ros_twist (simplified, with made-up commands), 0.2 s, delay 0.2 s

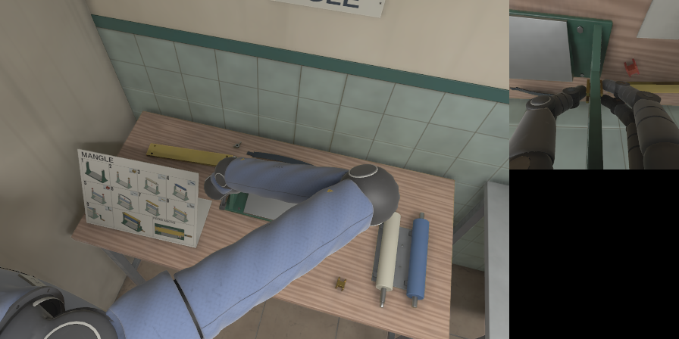R 751 -159 892, 57 7 -82, -10 100 2, 22, tips 0 -23 177, 15 21 178, -15 21 179. Base. Camera 104 -502 2125, 49 20 -85, 34 -94 -2

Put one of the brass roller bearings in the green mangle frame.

twist: {linear: {x: -0.002, y: -0.001, z: -0.003}, angular: {x: 0.00, y: 0.00, z: 0.00}}
gripper: {position: 0.007}
thumb: {thumb_x: 0.000, thumb_y: 0.000, thumb_z: 0.000}
index: {index_x: 0.000, index_y: 0.000, index_z: 0.000}
middle: {middle_x: 0.000, middle_y: 0.000, middle_z: 0.000}
cmd_vel: {linear: {x: 0.000, y: 0.000}, angular: {z: 0.00}}
